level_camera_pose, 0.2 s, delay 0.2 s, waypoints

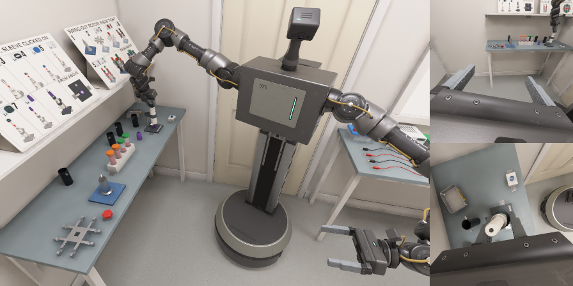R -358 644 1203, 10 91 41, 98 -1 -22, 34. L 350 597 321, -95 20 26, 30 21 93, 110. Base. Camera 828, 3 61 79, 100 -4 0
R410661551510591541598499478034 L588649330405520526530521593110 B500500500

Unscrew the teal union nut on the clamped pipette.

R410661551482590539590500543000 L588649330405520526530520593110
